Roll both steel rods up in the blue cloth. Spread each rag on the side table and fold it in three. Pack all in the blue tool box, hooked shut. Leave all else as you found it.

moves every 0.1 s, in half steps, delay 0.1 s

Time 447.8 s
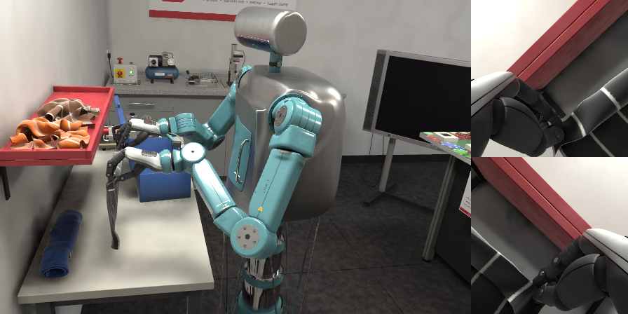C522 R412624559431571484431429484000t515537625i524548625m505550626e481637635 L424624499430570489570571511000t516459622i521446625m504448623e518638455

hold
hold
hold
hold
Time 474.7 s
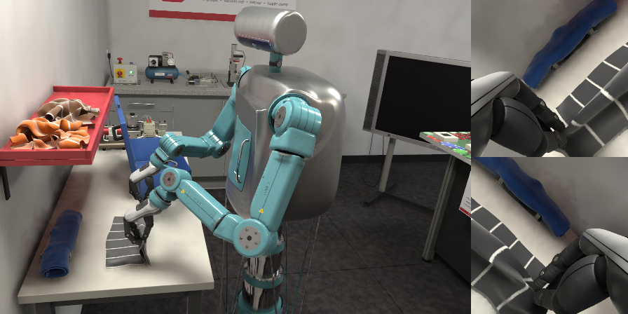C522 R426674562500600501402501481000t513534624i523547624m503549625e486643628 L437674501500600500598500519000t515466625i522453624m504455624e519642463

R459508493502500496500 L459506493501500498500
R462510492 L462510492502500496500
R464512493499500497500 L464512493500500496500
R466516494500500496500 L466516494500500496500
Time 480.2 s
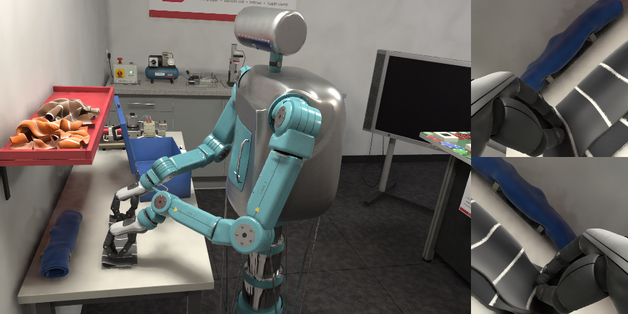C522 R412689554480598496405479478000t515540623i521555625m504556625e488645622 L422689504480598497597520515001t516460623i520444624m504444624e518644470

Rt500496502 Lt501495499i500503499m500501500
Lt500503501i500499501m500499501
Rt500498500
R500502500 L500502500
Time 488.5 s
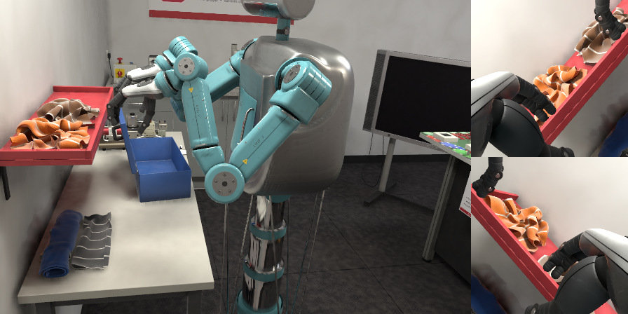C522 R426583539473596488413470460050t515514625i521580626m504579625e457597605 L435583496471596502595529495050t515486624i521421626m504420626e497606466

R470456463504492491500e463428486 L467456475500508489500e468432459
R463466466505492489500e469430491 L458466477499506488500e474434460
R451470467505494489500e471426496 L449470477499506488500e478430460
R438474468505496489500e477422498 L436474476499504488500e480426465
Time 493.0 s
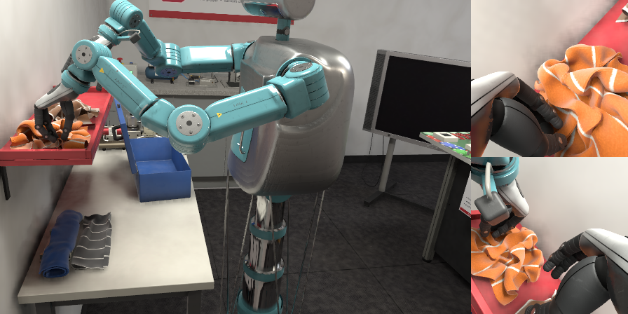C522 R400569523493600496414491449050t515514625i521580626m504579625e444560598 L394592486503600500599497512005t515467624i521446626m504446626e477576465

Lt500495500i500506499m500506500
Lt500494500
hold
L501492498500504500500t500493500
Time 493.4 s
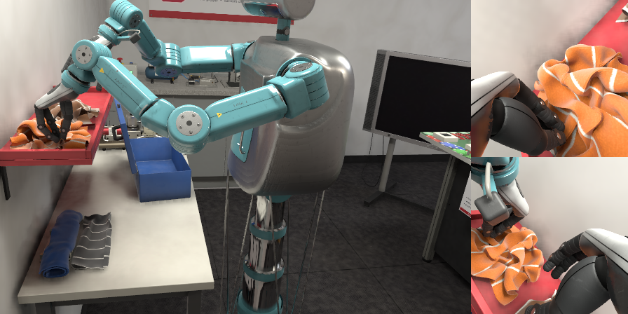C522 R400569523493600496414491449050t515514625i521580626m504579625e444560598 L394592486503600500599497512000t515463625i521452625m504452626e477576465

L502482496501508503500t500491499
L501470492500510504500t500490499
L503464488500514504500t501491497i499504499m500504498
L506464485500518504500t501483494i498509496m501507496
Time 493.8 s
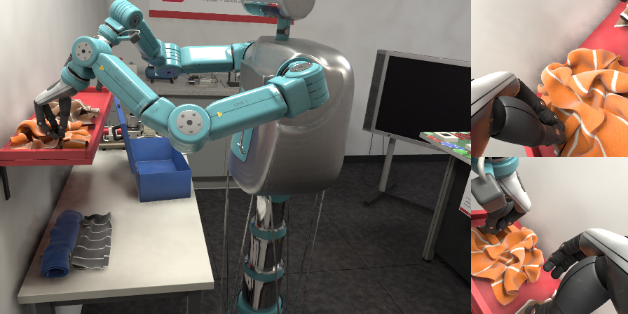C522 R400569523493600496414491449050t515514625i521580626m504579625e444560598 L394588485502600500600498507000t515461626i522452625m504451627e477575464

L507468484500520504500t502475491i498514494m501509495
L508474482500520504500t502475490i498515493m501509495
L508476482502520505500
L507482484502518505500
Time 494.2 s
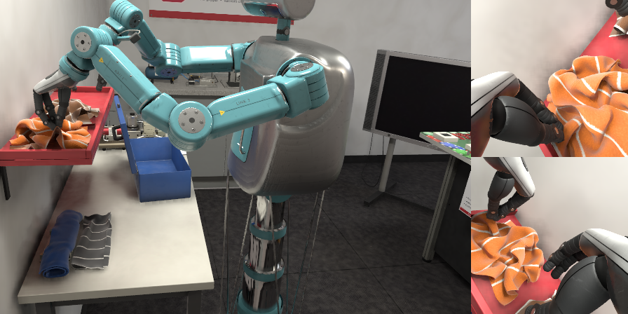C522 R400568523493600496414491449050t515514625i521580626m504579625e444560598 L396582482498600500600502493000t514459626i520451625m504451627e478573461

L506490485500516504500
L505496489499512502500
L503500493
L500500496500502500500t501500500i498501500m500497500
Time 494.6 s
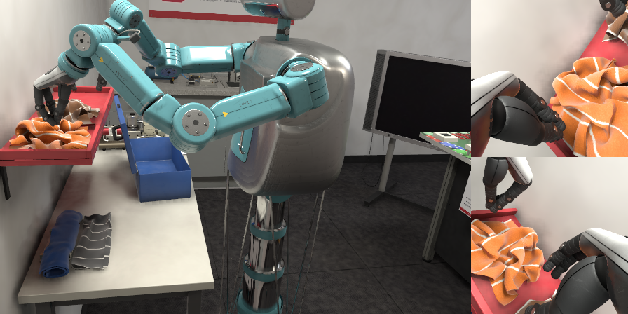C522 R401569523493600496414491449050t515514625i521580626m504579625e444560598 L397579478495600501598505482000t514456625i523451625m504454625e480573457

Lt501501500i498499500m500496500
L500500500m500496500
Lt500498499m500498500
Lt501490497i499507498m500502499
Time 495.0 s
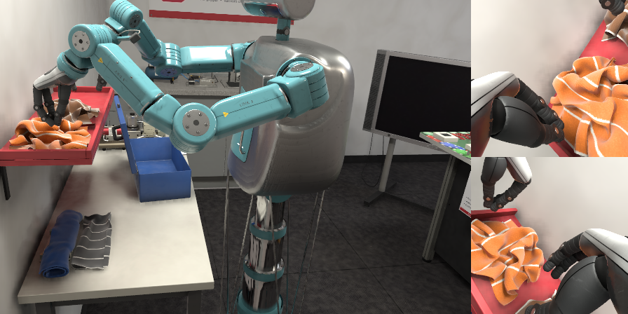C522 R400569523493600496414491449050t515514625i521580626m504579625e444560598 L397579478495600501598505481000t515459625i521448626m504450625e480573457

Lt502487495i499509497m500503498
Li499508497
Lt501492497i500506498m500501499
Lt502491497i500506498m500502500
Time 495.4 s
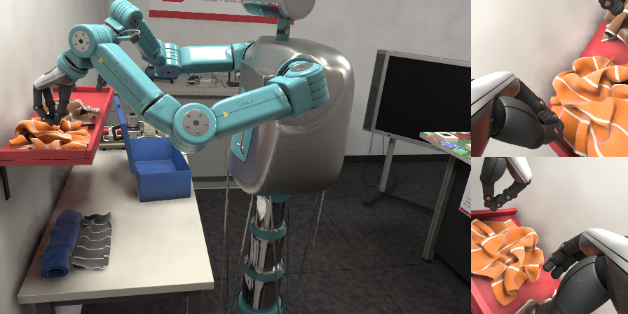C522 R400569523493600496414491449050t515514625i521580626m504579625e444560598 L397579478495600501598505481000t514457624i521450625m504451624e480573457

Lt502489496i500506497m500502499
Lt502490497i499505498
Lt502491497i499505498m500501499
Lt502487495i499508496m501503498
Li499509496
Lt502486495i499509496
Lt503483493i498512495m500505498
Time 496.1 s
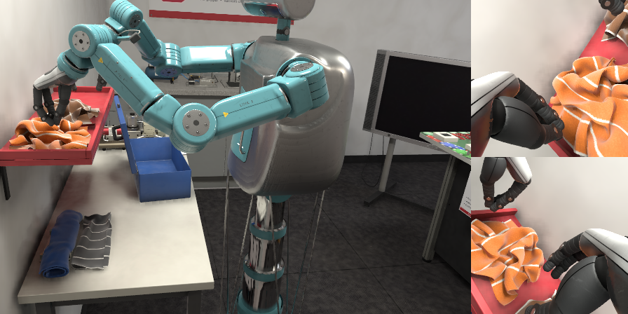C522 R400569523493600496414491449050t515514625i521580626m504579625e444560598 L397579478495600501598505481000t514456624i522449625m504451624e480573457

hold
Lt503484494
Lt502487495i498510496m500503498
Lt502488496i498509497
Lt502489496i498508497m501502499
Lt502490496
Lt502494498i499505498m501501500
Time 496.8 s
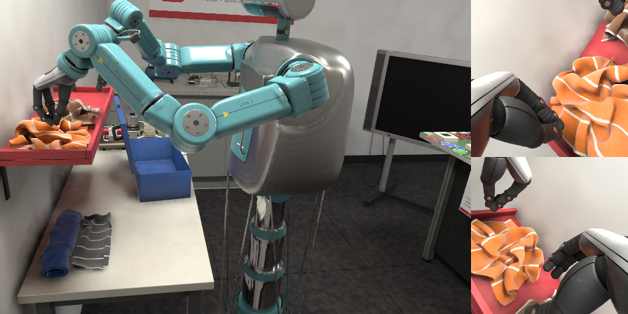C522 R400569523493600496414491449050t515514625i521580626m504579625e444560598 L397579478495600501598505481000t514456624i521449626m504451625e480573457

Lt503492497i500504498
Lt503490497i500504498m500502499
hold
Lt502493498i500502499m500501499
Lt502494498
Lt502495498i500501499
Lt502494498
Lt502492498i499502499
Lt502490497i499504498
Li499503498
Li500504498m500502499
Lt503490496
Lt503490496
Lt502493498i499502499m500501500
Lt502490497i499503498m500502499
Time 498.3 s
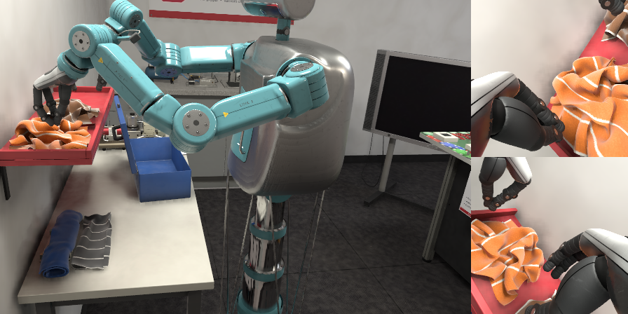C522 R400569523493600496414491449050t515514625i521580626m504579625e444560598 L397579478495600501598505481000t513458624i521452625m504451625e480573457

hold
Lt503491498i500503499m500501500
L499500502500496500500t503497499i500498500m500497500
L497500503500492500500t502508500i500489502m500491501
L496502505500486500500t502514500i500482501m500479503
L494506504501480498500t502517500i501481500m500484500
L494510504501476498500t500512500i500486499
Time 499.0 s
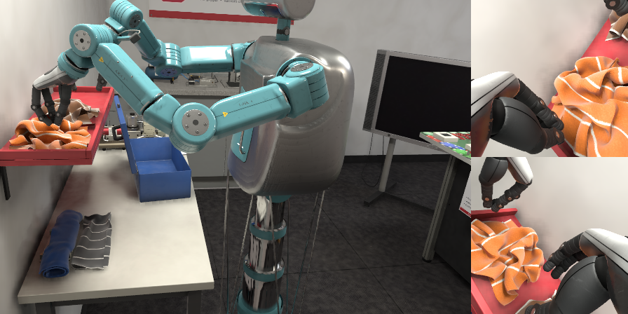C522 R400569523493600496414491449050t515514625i521580626m504579625e444560598 L396579478495600501599505487005t515464625i521445627m504442626e479573458

L494514504499472497500i500493499
L496518505499470497500t500502500m500499500
L497520507501472498500
L498520505500472500500
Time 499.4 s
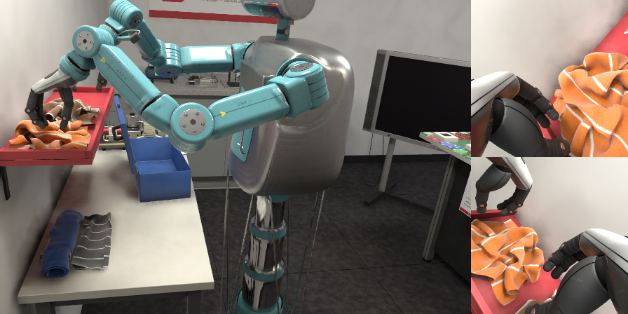C522 R400569523493600496414491449050t515514625i521580626m504579625e444560598 L395582479497600500600503506029t515475625i521431626m504432625e478574460

L498522504498472499500
L498528505499472497500
L499536506501472498500
L501538503501478498500
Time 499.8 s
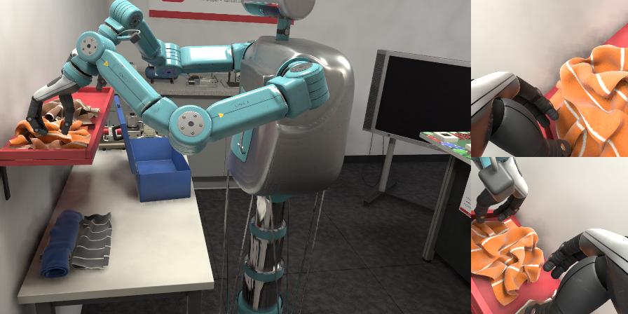C522 R401568523493600496414491449050t515514625i521580626m504579625e444560598 L395587480498600500596502527029t515476625i521431626m504431625e478576464

L501534503500488500500
L500528500
L500522500
hold
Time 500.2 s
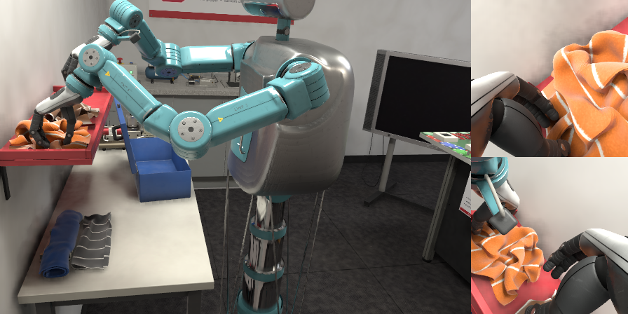C522 R401569523493600496414491449050t515514625i521580626m504579625e444560598 L395594481498600500593502537029t515476625i521431626m504431625e478580465

L502504501
hold
hold
hold
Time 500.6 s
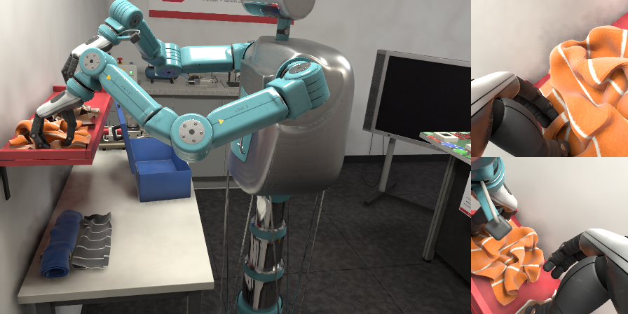C522 R401568523493600496414491449050t515514625i521580626m504579625e444560598 L395596481498600500593502537029t515476625i521431626m504431625e479581465

L500504500
L500506500499500502500
L500506500
L500506500499500502500
L500506500499500502500
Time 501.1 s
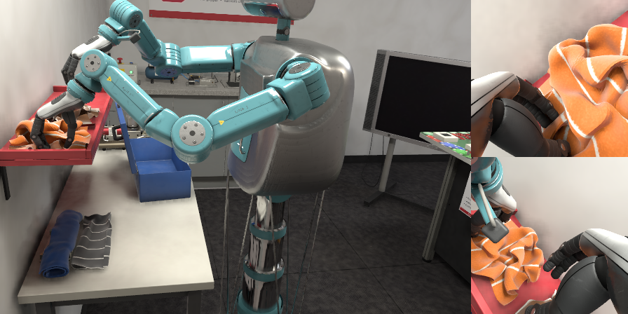C522 R400569523493600496414491449050t515514625i521580626m504579625e444560598 L395596481498600499593502537029t515476625i521431626m504431625e479582465

L500506500
hold
hold
Lt500494500i500506500m500505500
hold
